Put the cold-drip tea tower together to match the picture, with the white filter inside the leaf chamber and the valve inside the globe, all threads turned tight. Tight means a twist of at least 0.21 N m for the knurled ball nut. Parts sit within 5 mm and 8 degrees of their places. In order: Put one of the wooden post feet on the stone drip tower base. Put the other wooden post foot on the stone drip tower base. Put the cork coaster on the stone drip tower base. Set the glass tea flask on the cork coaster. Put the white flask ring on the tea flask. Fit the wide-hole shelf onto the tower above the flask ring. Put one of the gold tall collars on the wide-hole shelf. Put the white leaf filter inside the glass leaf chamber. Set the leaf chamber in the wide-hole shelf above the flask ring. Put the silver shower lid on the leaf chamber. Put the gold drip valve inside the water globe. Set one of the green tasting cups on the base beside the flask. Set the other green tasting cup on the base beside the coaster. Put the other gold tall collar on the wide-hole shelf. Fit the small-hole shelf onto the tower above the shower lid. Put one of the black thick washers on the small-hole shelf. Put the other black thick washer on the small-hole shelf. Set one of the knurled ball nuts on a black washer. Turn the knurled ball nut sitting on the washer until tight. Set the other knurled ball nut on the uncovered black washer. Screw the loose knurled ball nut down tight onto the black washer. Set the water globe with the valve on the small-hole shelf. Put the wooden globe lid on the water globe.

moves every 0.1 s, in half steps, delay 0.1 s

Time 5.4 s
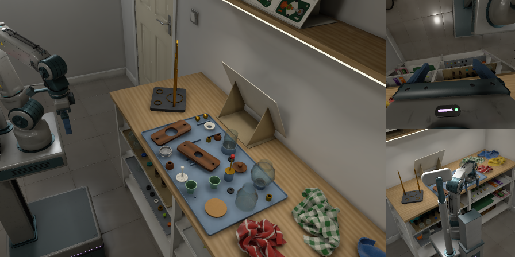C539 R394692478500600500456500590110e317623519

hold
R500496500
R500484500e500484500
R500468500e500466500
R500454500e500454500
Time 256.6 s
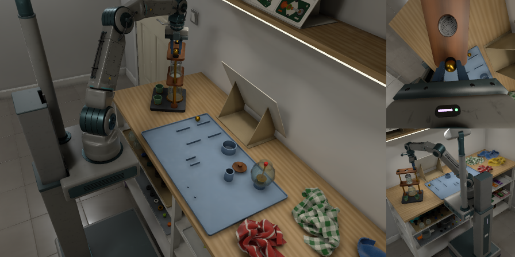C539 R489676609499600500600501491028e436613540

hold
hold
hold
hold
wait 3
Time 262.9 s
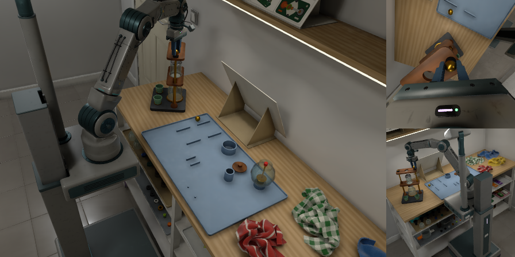C539 R490676609500600500439500421028e454611528

R500500503500612500500e476498512
R500500503500610500500
R500500503501610498500
R500500503501610498500
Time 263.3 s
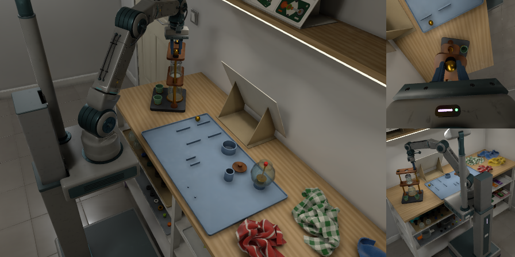C539 R489676609500600500401500488028e450611531

R502500501500610500500
R503500502500610500500
R503500502498610499500
R503500502498612499500
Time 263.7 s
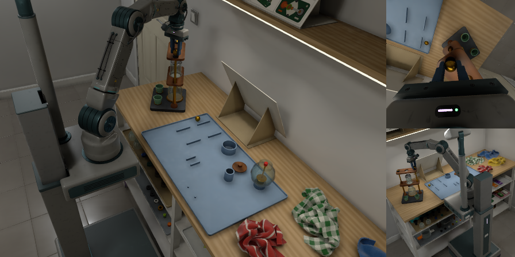C539 R489676609500600500421500562028e447611532

R503500502500612497500
R503500502501610498500
R502500501501610498500
R502500501500610500500
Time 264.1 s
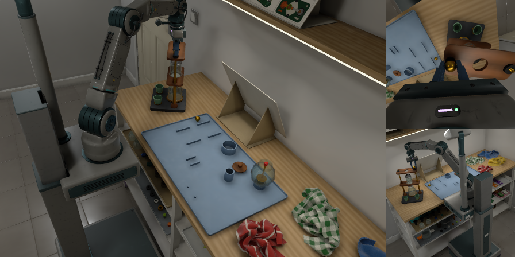C539 R489676609500600500488500599028e444611534

R502500501500610500500
R502500501500610500500
R503500500498610499500
R503500500498612499500
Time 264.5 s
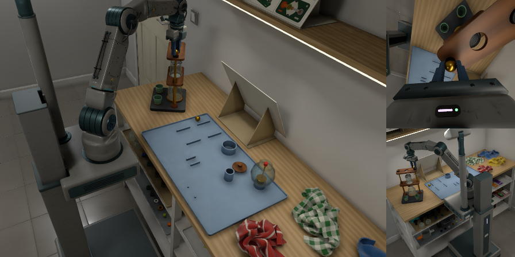C539 R489676609499600500562500578028e441611536

R503500500498612499500
R503500500500610500500
R501500498500610500500e478508516
R500500500500604500500
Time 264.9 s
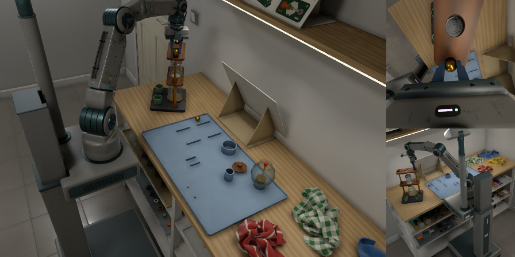C539 R489676609499600500599501511028e438612539

R500500500498566499500
R500500500498526499500
hold
hold
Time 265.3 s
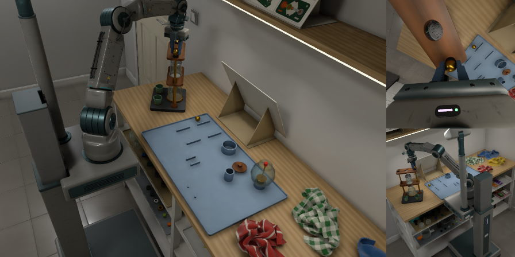C539 R490676609500600500593500462028e435614541

R500500500500486500510
R500500500500466500508
R500500500501434498500
R501500498501406498500
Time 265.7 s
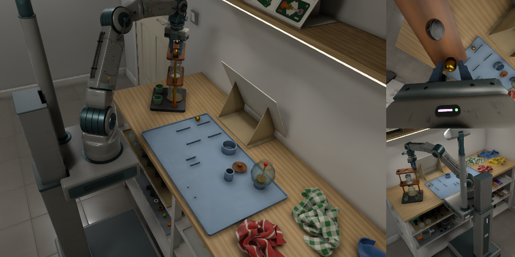C539 R490676609499600500596501472038e435614541

R501500498500392500500
R501500498500390500500
R500500500500390500500
R498498499500390500500
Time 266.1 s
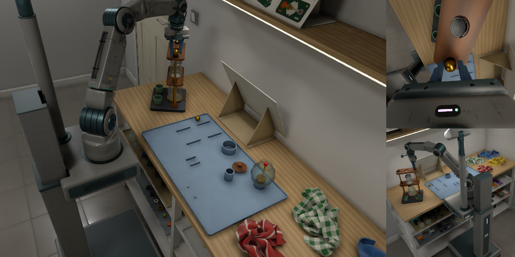C539 R490676609500600500591500542036e438612538

R500500500499390502500
R500500500499390502500
R501500498500390500500
R501498498502390501500
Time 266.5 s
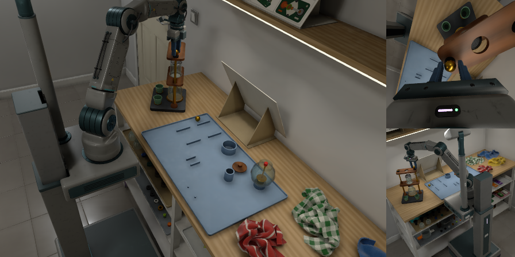C539 R490676609500600499534501594036e442612536

R501498498502390501500
R500500500500390500500
R500500500500390500500
R500500500500390500500
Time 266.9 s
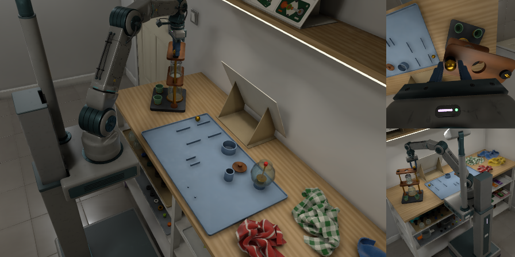C539 R490676609500600500458500591036e445611533

R501500498500390500500
R500500500500390500500
R500500500500390500500
R500500500500390500500
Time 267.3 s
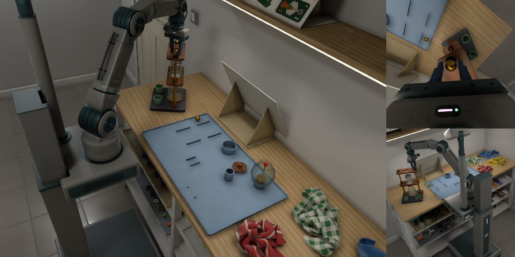C539 R490676609500600500406500534036e449611531

R500502500500390500500
R500500500500390500500
R500500500500388500500
R500500500500388500500
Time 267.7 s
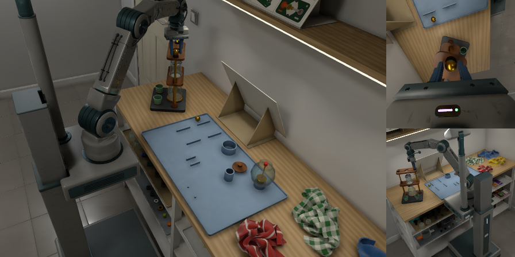C539 R490676609500600500410500457036e452611530

R501500498500390500500
R501500498500390500500
R500500500500390500500e511502496
R500500500500390500500
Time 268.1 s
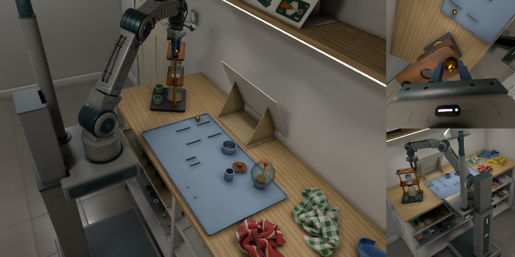C539 R490676609500600500467500406036e456611528

R497498500500390500500
R501500498500390500500
R501500498499390502500
R500500500499398502500
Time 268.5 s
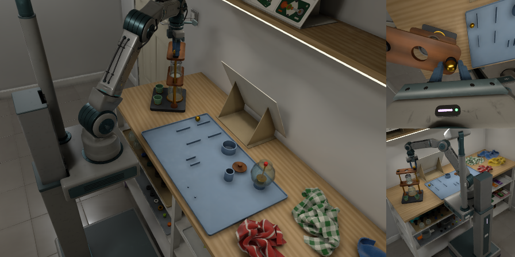C539 R490676609500600500544500410036e459612526

R500500500500434500500
hold
R500500500500496500500
hold
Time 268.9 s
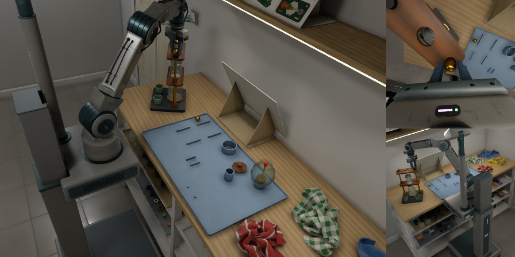C539 R490676609500600500581500441036e462613526

R500500500
R501500498500502500487
R501498498500514500500
R501500498500532500500
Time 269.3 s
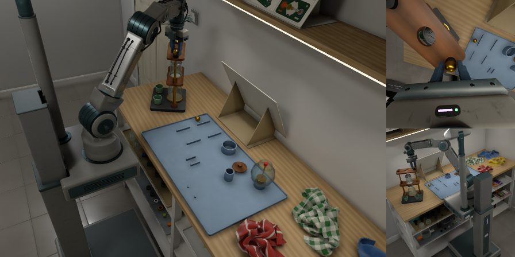C539 R489676609500600500581500441028e462613526

R500500500500564500500
R500500500500594500494
R500500500501608498500
R500500500501610498500
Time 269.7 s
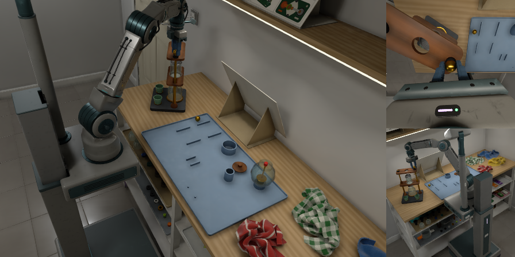C539 R490676609500600500550500413028e460613527

R500500500500610500500
R500500500500610500500
R500500500500610500500
R500500500500610500500
